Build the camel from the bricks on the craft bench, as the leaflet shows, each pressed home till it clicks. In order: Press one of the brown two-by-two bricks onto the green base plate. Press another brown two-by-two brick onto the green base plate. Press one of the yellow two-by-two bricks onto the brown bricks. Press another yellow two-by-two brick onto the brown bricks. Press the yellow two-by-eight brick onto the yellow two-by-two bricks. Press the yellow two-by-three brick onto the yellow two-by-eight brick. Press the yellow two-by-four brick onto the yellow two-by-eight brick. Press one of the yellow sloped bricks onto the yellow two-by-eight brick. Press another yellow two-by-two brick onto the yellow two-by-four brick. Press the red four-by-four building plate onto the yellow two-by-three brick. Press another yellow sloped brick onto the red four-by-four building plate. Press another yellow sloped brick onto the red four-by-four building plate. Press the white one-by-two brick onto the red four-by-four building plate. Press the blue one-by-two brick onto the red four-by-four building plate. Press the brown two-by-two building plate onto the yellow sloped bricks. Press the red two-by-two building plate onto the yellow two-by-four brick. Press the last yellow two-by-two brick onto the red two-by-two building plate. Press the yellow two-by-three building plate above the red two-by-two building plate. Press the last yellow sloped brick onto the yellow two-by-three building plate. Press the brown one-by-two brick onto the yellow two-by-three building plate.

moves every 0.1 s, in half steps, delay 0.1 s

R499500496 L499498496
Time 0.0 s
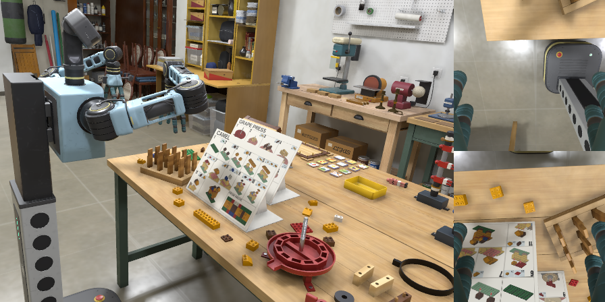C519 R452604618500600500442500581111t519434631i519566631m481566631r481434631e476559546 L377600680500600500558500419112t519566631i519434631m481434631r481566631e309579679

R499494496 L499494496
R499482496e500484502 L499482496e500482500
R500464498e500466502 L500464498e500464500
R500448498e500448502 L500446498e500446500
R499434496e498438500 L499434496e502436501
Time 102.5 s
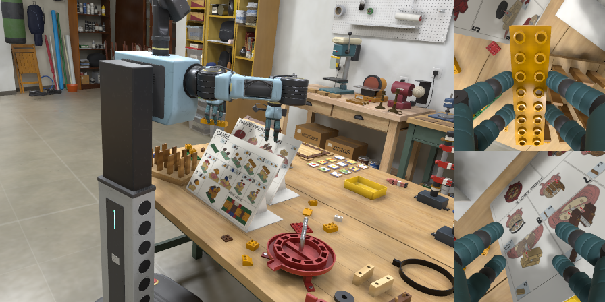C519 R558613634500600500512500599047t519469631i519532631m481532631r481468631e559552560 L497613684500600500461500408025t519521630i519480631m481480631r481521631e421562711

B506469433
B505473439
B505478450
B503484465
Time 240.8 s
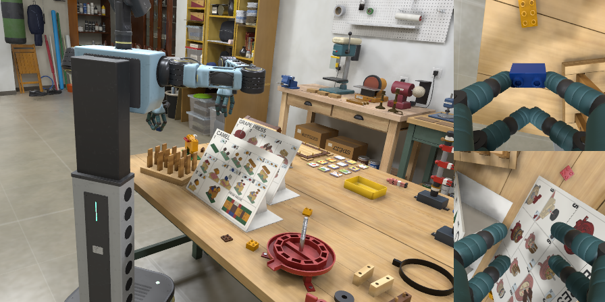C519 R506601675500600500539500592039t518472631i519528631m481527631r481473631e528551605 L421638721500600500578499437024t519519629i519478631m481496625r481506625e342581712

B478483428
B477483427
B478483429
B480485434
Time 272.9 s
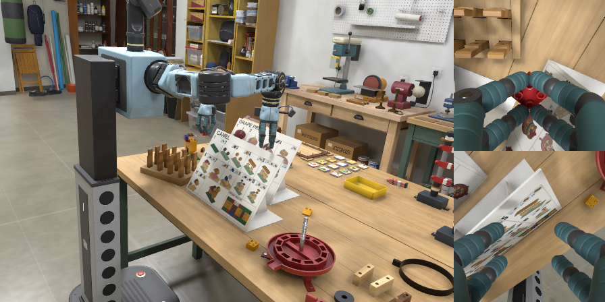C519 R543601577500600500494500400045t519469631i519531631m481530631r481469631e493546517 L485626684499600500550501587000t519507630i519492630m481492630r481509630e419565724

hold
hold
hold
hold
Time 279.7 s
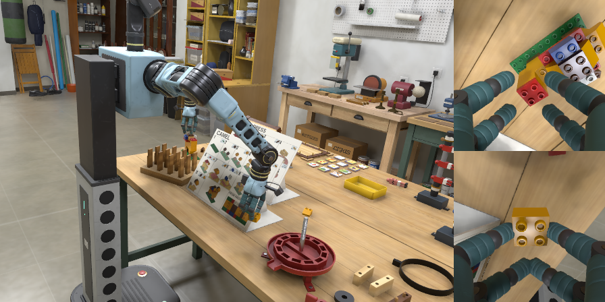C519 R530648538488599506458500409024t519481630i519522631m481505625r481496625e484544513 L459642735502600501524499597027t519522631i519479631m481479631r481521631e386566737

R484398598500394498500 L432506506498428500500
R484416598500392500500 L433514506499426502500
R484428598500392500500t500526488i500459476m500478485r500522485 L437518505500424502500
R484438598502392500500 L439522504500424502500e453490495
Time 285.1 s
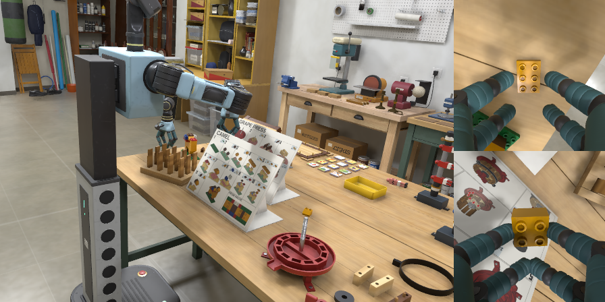C519 R511626678500600500401500514024t518481630i519522631m481506626r481496626e514571601 L430667739500600500414500551027t519522631i519478631m481478631r481522631e366569734

L500542498
L500530498
L500522498
hold
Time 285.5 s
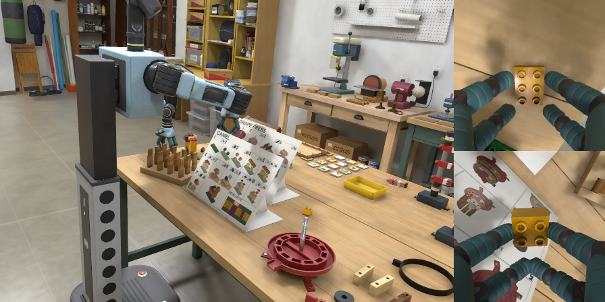C519 R511626678500600500401500514024t518481630i519522631m481506626r481496626e515571601 L430674739500600500414500551027t519522631i519478631m481478631r481522631e370572734

hold
hold
hold
Lt500494500i500505500m500505500r500495500
hold
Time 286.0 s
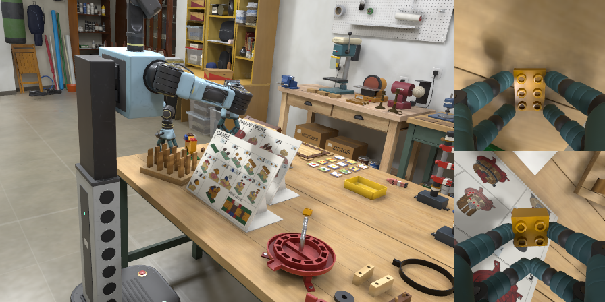C519 R511626678500600500401500514024t518481630i519522631m481506626r481496626e514571601 L430676739500600500414500551027t519522631i519478631m481478631r481522631e370573733

Lt500494500i500505500r500495500
Rt501525490i499459475 Lt500499500i500501500m500505500r500495500
Lm500500499r500498500
Lt500493497i500509497m500508497r500492497
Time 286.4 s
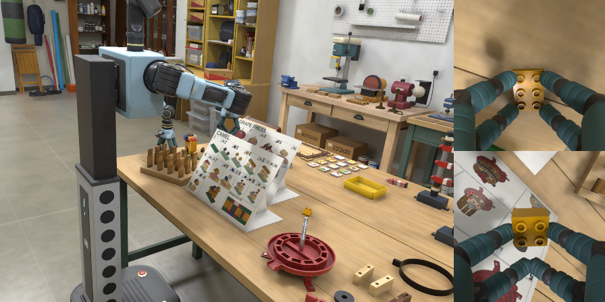C519 R511626678500600500401500514024t518481630i519521631m481506626r481496626e514571601 L430676739500600500414500551020t519517632i519481631m481482631r481518631e370573733

Ri499460476m500479487r500520487 Lt500492497i500510497m500508497
Rt500524490i499461477m500480488 Lr500492497
Ri499461478m500481488r500518488
Rt500523491i499462479r500518489 Lt500496499i500506498m500505499r500495499
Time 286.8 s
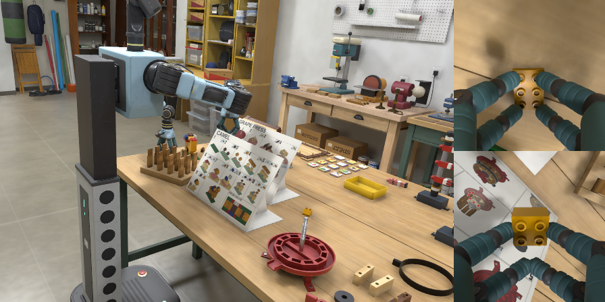C519 R511626678500600500401500514024t519481631i519521631m481506626r481496626e514571601 L430676739500600500414500551011t519512630i519485630m481487629r481513630e370573733

Lt500496499i500506498m500506498r500494498
Rt499522491i499463479m500482489r500517489 Li500508498m500507498r500493498
Ri499463479 Lt500495498i500509497m500508497r500492497
Ri499464480m500483490r500516490 Lt500494497i500510496m500509496r500490496
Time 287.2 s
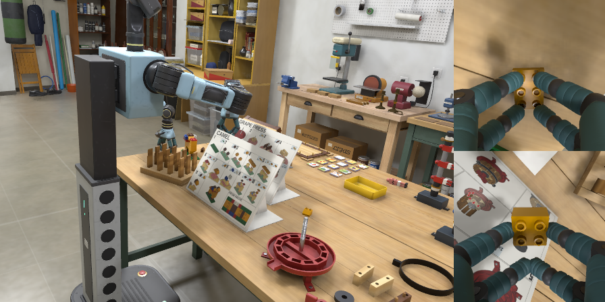C519 R511626678500600500401500514025t519480631i519521631m481506626r481495626e514571601 L430675739500600500414500551008t519511630i519487630m481488629r481512630e370573733

Rt500522491i499464480 Lt500493497i500511495m500511495r500489495
Lt500492497i500512495m500512495r500488495
Li500514494m500513494r500486494
L498496499t500490496i500515493m500514494r500485493
Ri499464480 L500486498i500516493m500515493r500484493
Ri499464480 L504460493
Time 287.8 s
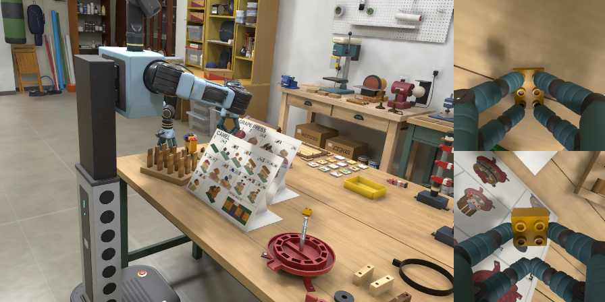C519 R511626678500600500401500514025t518480631i519521631m481506626r481495626e514571601 L430675739500600500414500551008t519511630i519487630m481488629r481512630e370573733

Ri499464480 L513432487
Ri499464480 L536404469e498466509
Ri499464480 L561386453
Ri499464480 L580376438
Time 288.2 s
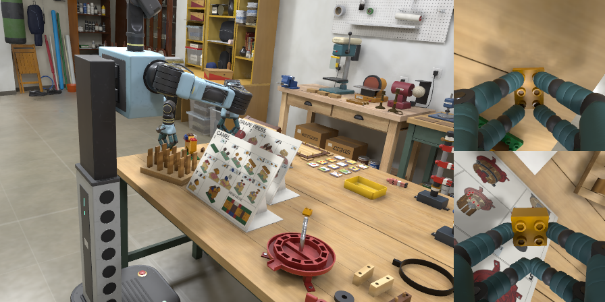C519 R511626678500600500401500514025t518480631i519521631m481506626r481495626e515571601 L432667738500600500414500551008t519511630i519487630m481488629r481512630e368570734

Ri499464480 L590374429
Ri499464480 L597376423
Ri499464480 L599386423
Ri499464480 L591416427
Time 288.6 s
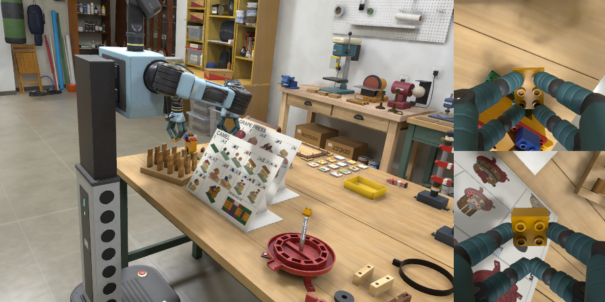C519 R511626678500600500401500514025t518480631i519521631m481506626r481495626e514571601 L446647728500600501414500551008t519511630i519487630m481488629r481512630e374566736

Ri498464480 L579450436
Ri498464480 L555482454
Ri498464480 L532502472
Ri498464480 L515508484
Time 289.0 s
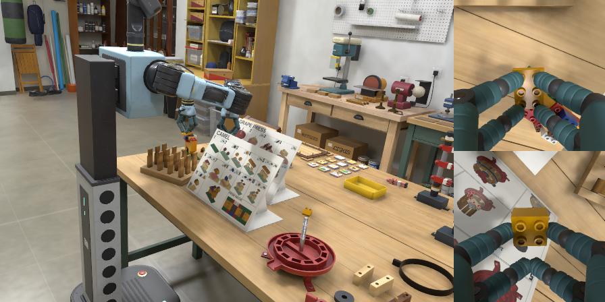C519 R511626678500600500401500514025t518480631i519521631m481506626r481495626e514571601 L459637718500600500414499551008t519511630i519487630m481488629r481512630e386567736

Ri498464480
Ri498464480
Ri498464480 L500500498
Ri498464480
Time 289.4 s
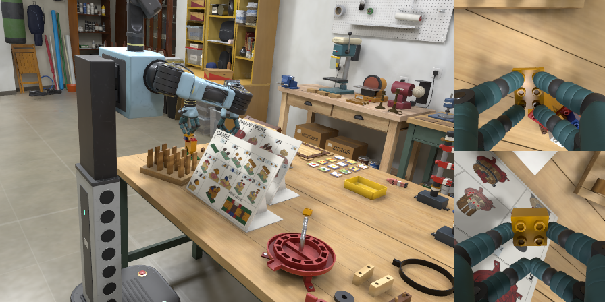C519 R511626678500600500401500514025t518480631i519521631m481506626r481495626e515571601 L461638716500600500414500551008t519511630i519487630m481488629r481512630e389568736

Ri498464480
Ri498464480
Ri498464480
Ri498464480 L498500499
Ri498464480
Ri498464480
Ri498464480
Ri498464480
Ri498464480
Ri498464480
Ri498464480 B500498504
Ri498464480 B498494517
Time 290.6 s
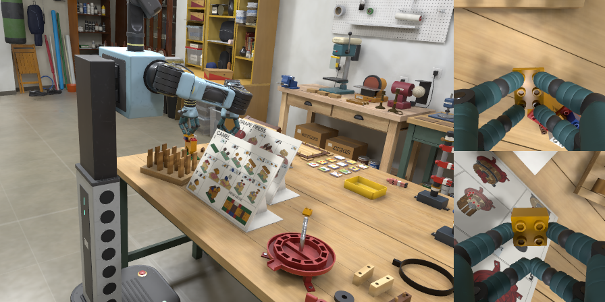C519 R511626678500600500401500514025t518480631i519521631m481506626r481495626e514571601 L461638716500600500414500551008t519511630i519487630m481488629r481512630e389568736

Ri498464480 B497488534
Ri498464480 B496482550
Ri498464480 B496477560
Ri498464480 B495475566
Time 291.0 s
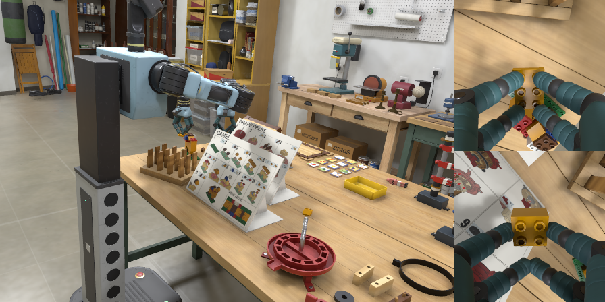C519 R505626684500600500400500502025t518480631i519521631m481506626r481495626e517571607 L451638717500600500409500541008t519511630i519487630m481488629r481512630e379568730

Ri498464480 B496475565
Ri498464480 B496478560
Ri498464480 B497482549
Ri498464480 B497488534
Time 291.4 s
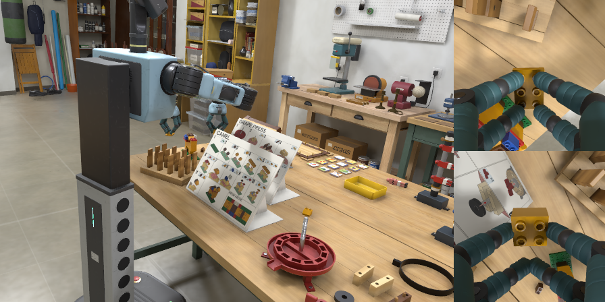C519 R495626692500600500401500484025t518480631i519521631m481506626r481495626e521571619 L436638714500600500403500523008t519511630i519487630m481488629r481512630e362568713

Ri498464480 B499495516
Ri498464480 B503505512
Ri498464480 B509517523
Ri498464480 B514529540
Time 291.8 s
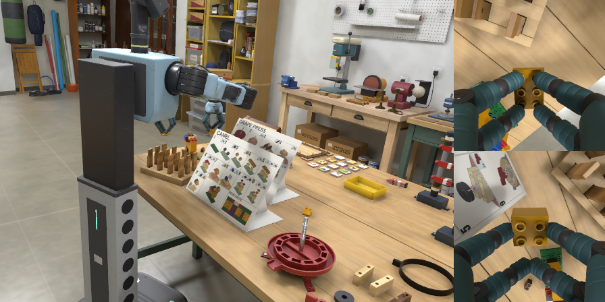C519 R490626696500600500403500478025t518480631i519521631m481506626r481495626e521571625 L430638714499600501401499517008t519511630i519487630m481488629r481512630e356568708

Ri498464480 B517534547
Ri498464480 B515530542
Ri498464480 B510519527
Ri498464480
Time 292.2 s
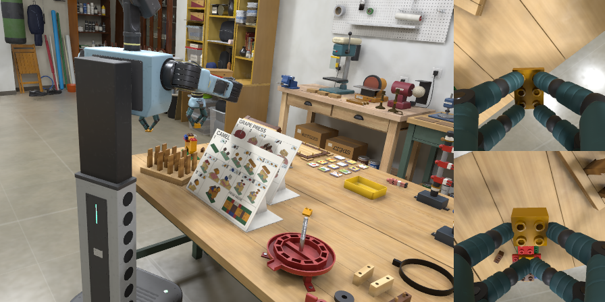C519 R467626720501600499406501466025t518480631i519521631m481506626r481495626e509571650 L405639730500600499400500505008t519511630i519487630m481488629r481512630e335568712

Ri498464480
Ri498464480
Ri498464480
Ri498464480
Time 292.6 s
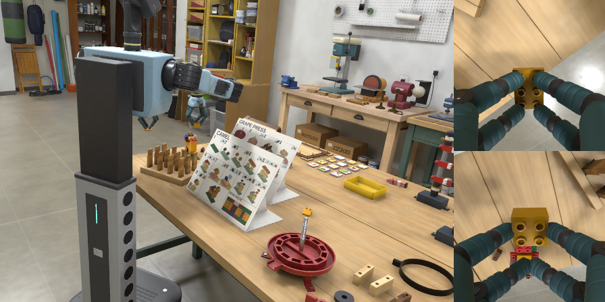C519 R469626717500600501406500465025t518480631i519521631m481506626r481495626e508571653 L407638727499600501400499504008t519511630i519487630m481488629r481512630e333568712

Ri497464480
Ri497464480
Ri497464480
Ri497464480
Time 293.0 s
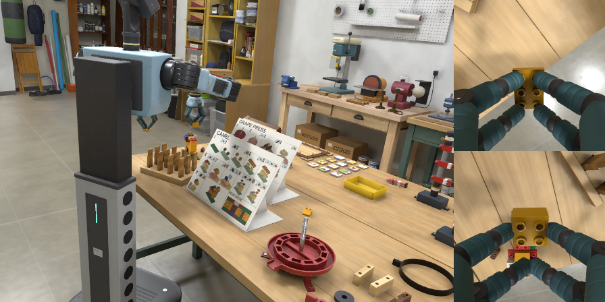C519 R467626719500600500406500465025t518480631i519521631m481506626r481495626e507571653 L405639729500600500400500504008t519511630i519487630m481488629r481512630e332568712

Ri497464480
Ri497464480
Ri497464480
Ri497464480
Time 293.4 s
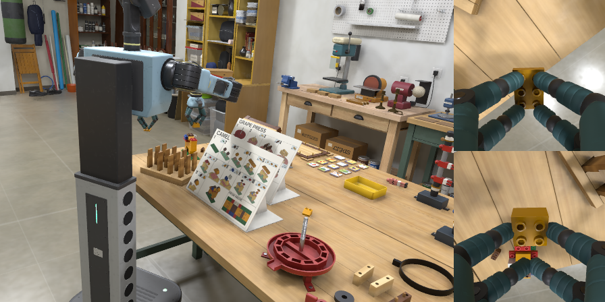C519 R468626719500600500406500465025t518480631i519521631m481506626r481495626e507571653 L406638729500600500400500504008t519511630i519487630m481488629r481512630e333568712

Ri497464480
R501492498i497464480
R500484502i497464480
R494486520502500501500i497464480
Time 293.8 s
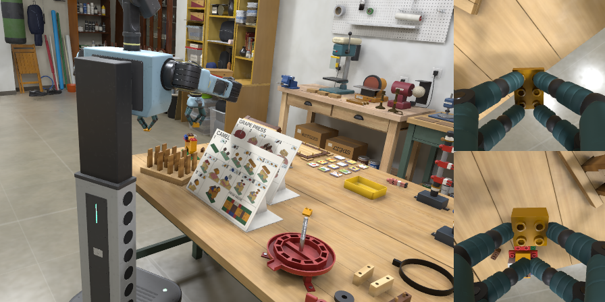C519 R468625719500600500406500465025t518480631i519521631m481506626r481495626e507570653 L406638729500600500400500504008t519511630i519487630m481488629r481512630e332568712

R489496540505500503500i497464480
R483530566512500505500i497464480
R479562583518498506500i497464480
R480584581520498507500i497464480
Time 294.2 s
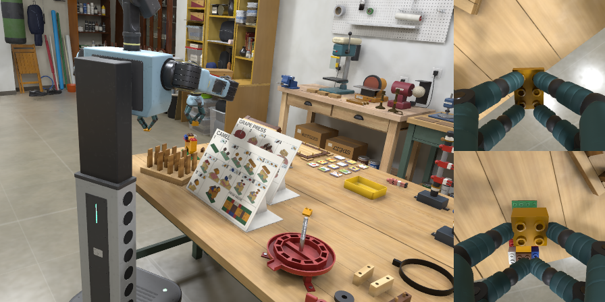C519 R466627726498600503406499465025t518480631i519521631m481506626r481495626e504570656 L406638729500600500400500504008t519511630i519487630m481488629r481512630e333568712

R483586566520498506500i497464480
R489574542i497464480
R495556522i497464480
R499536506506500501500i497464480
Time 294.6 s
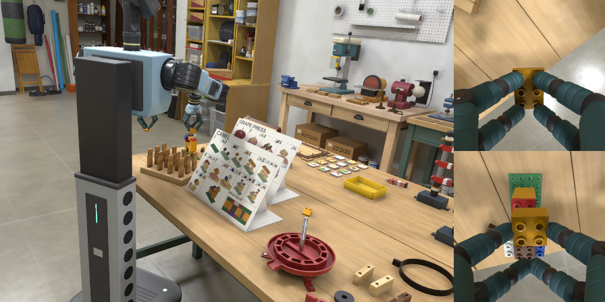C519 R463640737495599511407500464025t518480631i519521631m481506626r481495626e494575660 L406638729500600500400500504008t519511630i519487630m481488629r481512630e333568712

Ri497464480
Ri497464480
Ri497464480
Ri497464480
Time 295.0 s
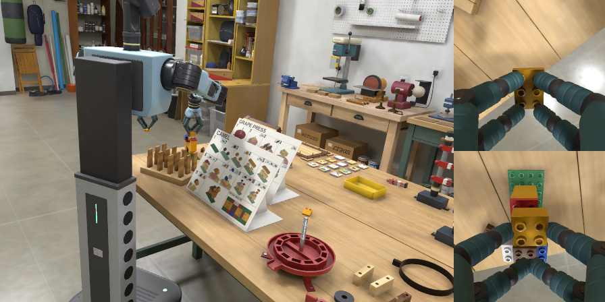C519 R463643738495599513407500464025t518480631i519521631m481506626r481495626e493577660 L406638729500600500400500504008t519511630i519487630m481488629r481512630e332568712

Ri497464480
R503500497500502500500i497464480
R510502500498504500500i497464480
R513504501496504501500i497464480
R511506502i497464480
R506510499i497464480
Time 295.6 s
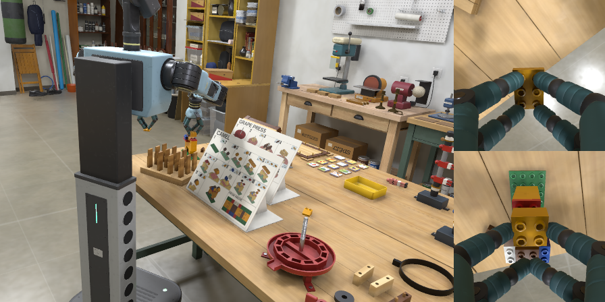C519 R464643738495599512406500465025t518480631i519521631m481506626r481495626e492577660 L406638729500600500400500504008t519511630i519487630m481488629r481512630e332568712

R501512498i497464480
R499514496i497464480
R501512496i497464480
R501510498i497464480
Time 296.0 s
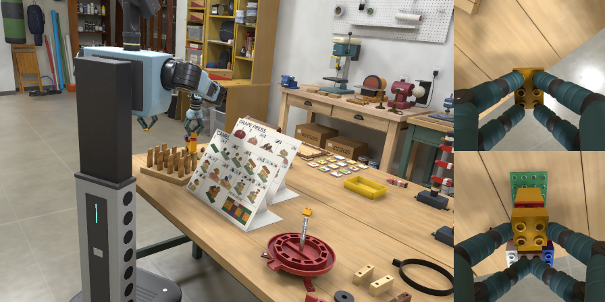C519 R464645739495599511406499466025t518480631i519521631m481506626r481495626e491577660 L406638729500600500400500504008t519511630i519487630m481488629r481512630e333568712

R501508498i497464480
R501508498i497464480
R501510496i497464480
R501512496i497464480
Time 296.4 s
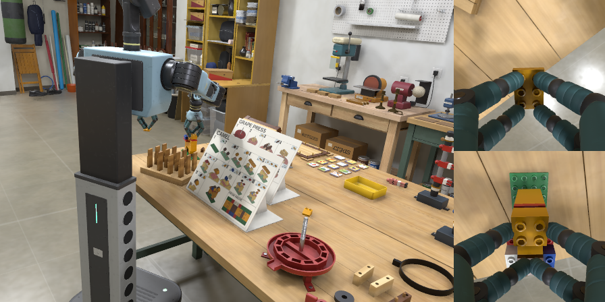C519 R464647739495599511406499466025t519480631i519521631m481506626r481495626e490578660 L406638729500600500400500504008t519511630i519487630m481488629r481512630e332568712

R501518496i497464480
R501520496i497464480
Ri497464480m500482489r500517489
Ri497463480
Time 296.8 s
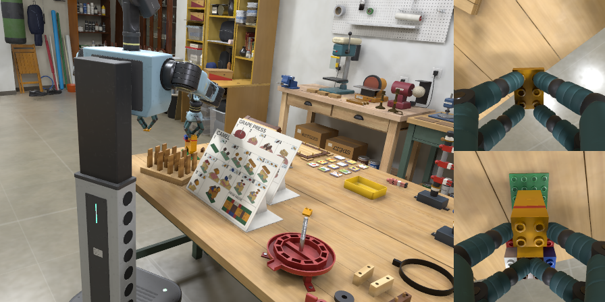C519 R464648739495599512406499466024t518480631i519521630m481506626r481495626e489578660 L406638729500600500400500504008t519511630i519487630m481488629r481512630e333568712

Rt501523491i496463480
R501514498500500502500i496463479m500481488r500518488
Rt500524490i496463479
Ri496463479
R501512496t500519493i498469485m500485491r500515491
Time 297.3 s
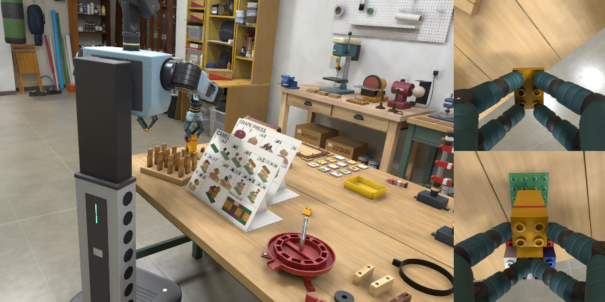C519 R464648739495599511406499466024t519480631i519521630m481506626r481495626e489578661 L406638729500600500400500504008t519511630i519487630m481488629r481512630e333568712

R501508496t500507498i499487496m500494497r500506497
R501502498t500499500i500501500m500501500r500499500
R501498498t500497500i500503500m500503500r500497500
R501496496t500495500i500505500m500504500r500495500
R501488496t500489500i500511500m500516503r500482503
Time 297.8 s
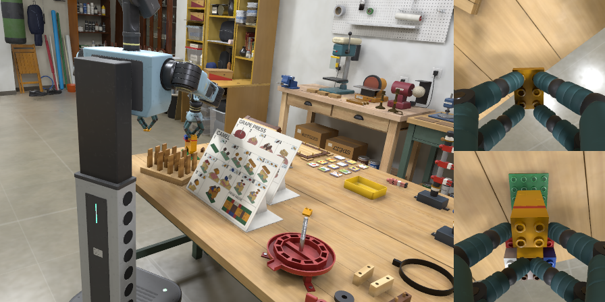C519 R464649739495599511406499466029t519478631i519523631m481508627r481493626e489578660 L406638729500600500400500504008t519511630i519487630m481488629r481512630e333568712

R501480494t500492500i500511500m500518504r500481504
R507466488i500505501m500517504r500482504
R517454477t500499500i500500501m500511502r500489502
R542444451500504500500t500501500i500498500m500507501e579480469
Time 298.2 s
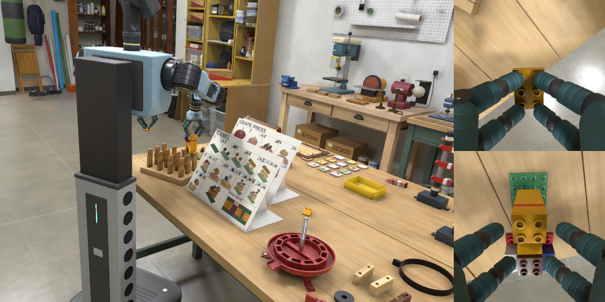C519 R465646738495599512406499466047t519469631i519533631m481523630r481476630e491578660 L406638729500600500400500504008t519511630i519487630m481488629r481512630e332568712

R565438421498508499500i500498500r500496501
R587440393493514498500
R600444375491520498500
R605446370489524498500
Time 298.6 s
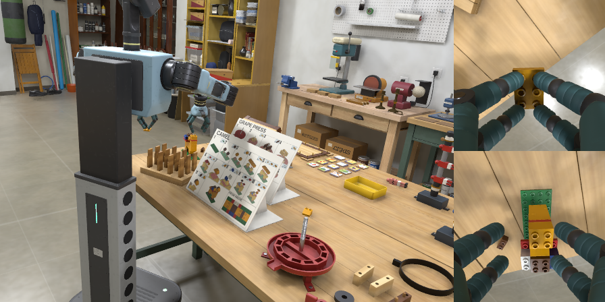C519 R473637729496599512405500469045t519470631i519531631m481530631r481470631e506575652 L406638729500600500400500504008t519511630i519487630m481488629r481512630e333568712

R607448370489526496500
R606452368487526497500
R606456368487526497500
R608462367487524499500
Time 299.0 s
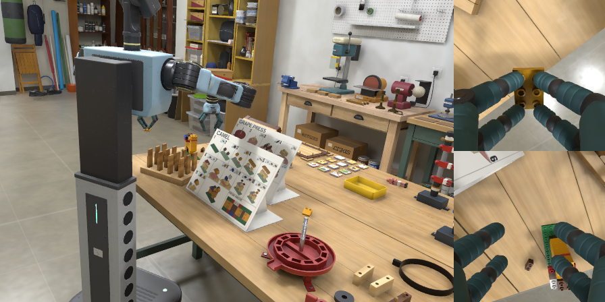C519 R490629708499600508402500482044t519470631i519531631m481530631r481470631e523572635 L406638729500600500400500504008t519511630i519487630m481488629r481512630e332568712

R608468367487522499500
R600482377489518498500
R587496393
R561510422
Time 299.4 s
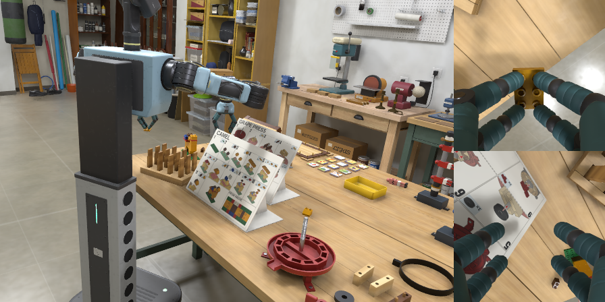C519 R507623688500600502400500495044t519470631i519531631m481530631r481470631e532567614 L406638729500600500400500504008t519511630i519487630m481488629r481512630e333568712

R537516450
R517514475498502500500
R507508488
hold
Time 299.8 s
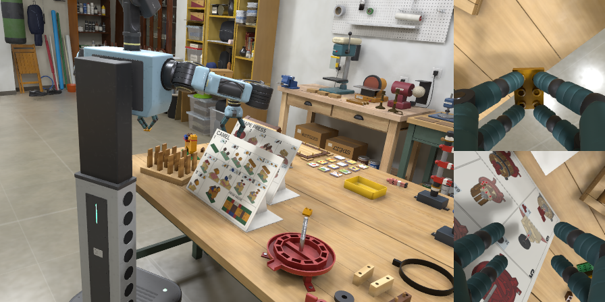C519 R515625678500600501400500497044t519470631i519531631m481530631r481470631e534565603 L406638729500600500400500504008t519511630i519487630m481488629r481512630e333568712

hold
hold
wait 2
R498498500
R496498501
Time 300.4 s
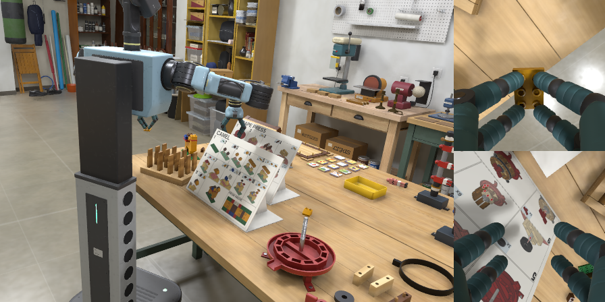C519 R516626677500600500400500498044t519470631i519531631m481530631r481470631e534565603 L406638729500600500400500504008t519511630i519487630m481488629r481512630e333568712

R496498501
hold
hold
hold
B499497499
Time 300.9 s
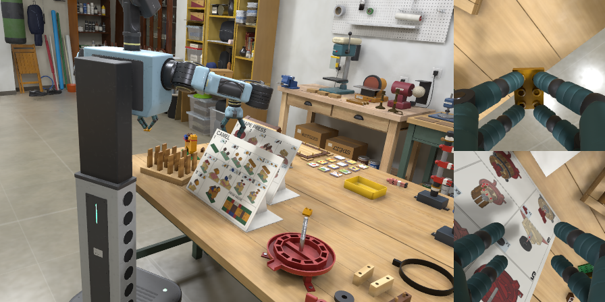C519 R515626678500600500400500498044t519470631i519531631m481530631r481470631e534565603 L406638729500600500400500504008t519511630i519487630m481488629r481512630e333568712

B494486494
B488472487
B482460482
B480455480
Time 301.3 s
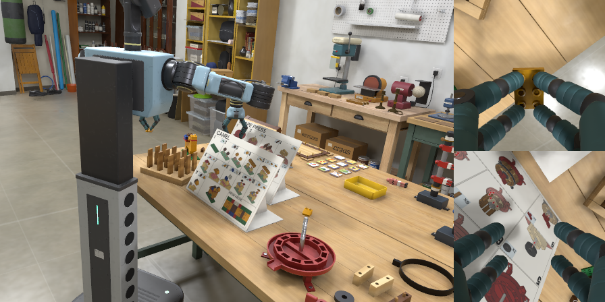C519 R519625673501600500400501500044t519470631i519531631m481530631r481470631e538565596 L411639726500600499400500506008t519511630i519487630m481488629r481512630e339568709

B482458482
B486468486
B493484493
B500495491
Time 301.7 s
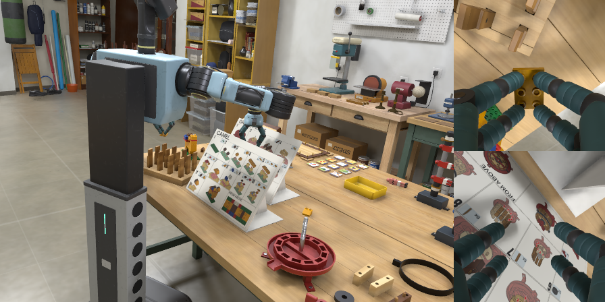C519 R537626649499600501400499505044t519470631i519531631m481530631r481470631e550565575 L432637708499600501401499511008t519511630i519487630m481488629r481512630e356568698

B507496478
B511492460
B513489450
B512488452
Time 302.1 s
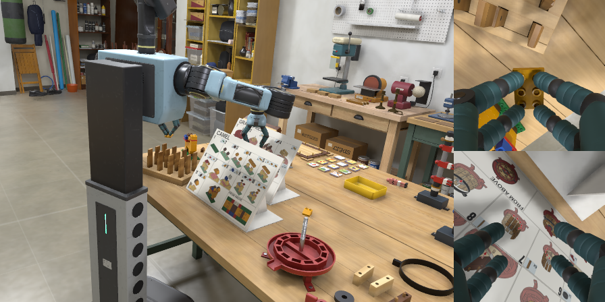C519 R541625645501600500401501511044t519470631i519531631m481530631r481470631e552565567 L440639710501600500402501518008t519511630i519487630m481488629r481512630e367568702

B509490464
B504495482
hold
hold
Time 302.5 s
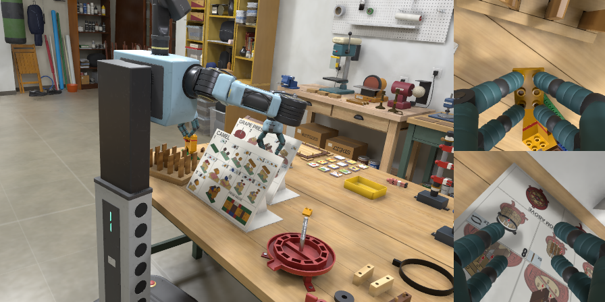C519 R555626630499600501403499522044t519470631i519531631m481530631r481470631e554565554 L461638707499600501404499528008t519511630i519487630m481488629r481512630e385568709

hold
hold
hold
hold
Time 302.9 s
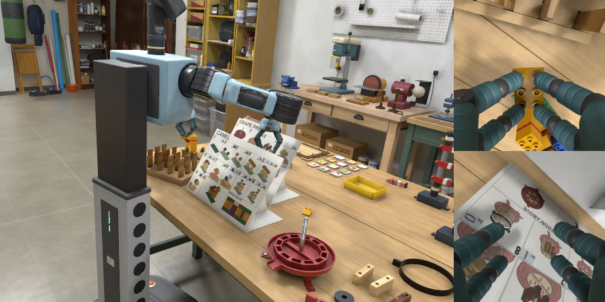C519 R552625632500600500402500522044t519470631i519531631m481530631r481470631e554565555 L459638708500600500404500528008t519511630i519487630m481488629r481512630e384568709

hold
hold
hold
hold
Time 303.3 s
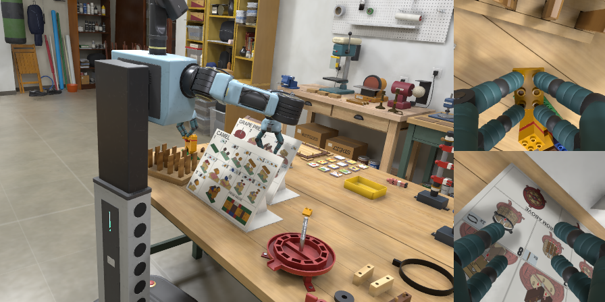C519 R553626631500600500402500522044t519470631i519531631m481530631r481470631e554565554 L459638707500600500404500528008t519511630i519487630m481488629r481512630e384568709

hold
R501488498 L500492500
R502476493 L499486504500498500500
R514462482 L497480515500490500500
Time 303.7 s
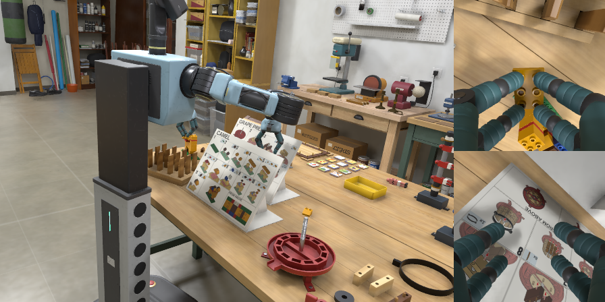C519 R553625631500600500402500522044t519470631i519531631m481530631r481470631e554565555 L459638707500600500404500528008t519511630i519487630m481488629r481512630e384568709

R531460466502502500500 L498478525500480500500
R558478443504508499500 L497478540500468500500
R580506421506514499500 L498480550500458500500
R595540405508520498500 L498484560500446500500
